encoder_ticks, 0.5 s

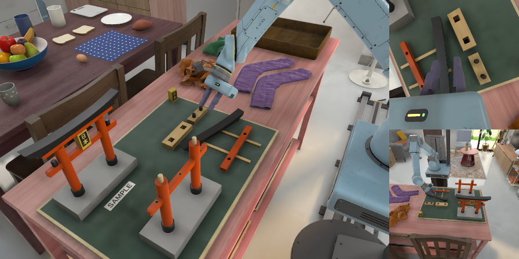R joints 9 46 8 103 53 49 34, 612 102 115, 18 68 -71, 96 -26 0, 27. Torso joints 539. Base. Camera 232 748 660, 41 -63 -66, -85 -52 -3
2149,2568,2140,3223,2645,2609,2437,27,539,0,0,2048

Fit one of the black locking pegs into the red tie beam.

2176,2663,2116,3106,2638,2627,2448,27,539,0,0,2048
